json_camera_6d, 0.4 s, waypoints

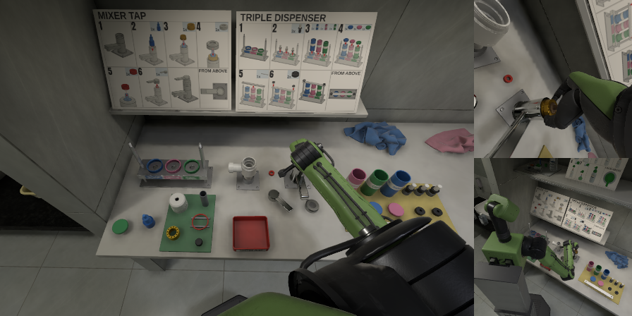R 237 14 825, 43 48 77, -18 -79 59, 19, tips 15 24 124, 15 72 125, 7 43 74, -10 40 65. Base. Head -25 53. Camera 787, 0 -60 -80
{"arm": {"position": [0.237, 0.014, 0.825], "rotation": [-0.886, 0.393, 0.248, -0.182, -0.785, 0.592], "gripper": 0.019, "thumb": [0.015, 0.024, 0.124], "index": [0.015, 0.072, 0.125], "middle": [0.007, 0.043, 0.074], "ring": [-0.010, 0.040, 0.065]}, "base": [0.000, 0.000, 0.000], "head": [-0.436, 0.924]}

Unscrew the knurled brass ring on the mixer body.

{"arm": {"position": [0.238, 0.016, 0.824], "rotation": [-0.553, 0.800, 0.232, -0.676, -0.594, 0.437], "gripper": 0.002, "thumb": [0.017, 0.047, 0.118], "index": [0.019, 0.049, 0.119], "middle": [0.007, 0.043, 0.069], "ring": [-0.010, 0.041, 0.061]}, "base": [0.000, 0.000, 0.000], "head": [-0.435, 0.924]}
